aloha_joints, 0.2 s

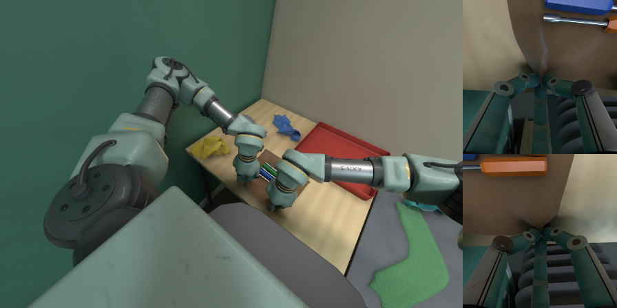R joints 90 0 -110 109 -122 85 31, 347 68 45, 0 0 -100, -59 -81 1, 3, tips 0 -8 147, 10 6 148, -7 6 148. L joints 94 47 -119 131 -129 82 2, 364 215 46, 1 0 -100, 50 -87 0, 0, tips 0 11 146, 8 -4 147, -5 -1 147. Torso joints 362. Base. Camera 85 51 592, 49 41 -77, 64 -77 0
[1.643, 0.820, -2.071, 2.278, -2.260, 1.428, 0.042, 0.00, 0.000, 0.011, 0.146, 0.008, -0.004, 0.147, -0.005, -0.001, 0.147, 1.567, 0.002, -1.914, 1.905, -2.122, 1.486, 0.547, 0.02, 0.000, -0.008, 0.147, 0.010, 0.006, 0.148, -0.007, 0.006, 0.148, 0.362, 0.000, 0.000, 0.000]

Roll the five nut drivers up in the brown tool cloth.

[1.687, 0.821, -2.057, 2.261, -2.200, 1.439, -0.027, 0.24, 0.000, -0.014, 0.130, -0.025, 0.014, 0.118, 0.028, 0.017, 0.116, 1.605, 0.015, -1.892, 1.891, -2.075, 1.496, 0.484, 0.00, 0.000, 0.005, 0.141, -0.006, -0.004, 0.139, 0.009, -0.005, 0.138, 0.362, 0.000, 0.000, 0.000]
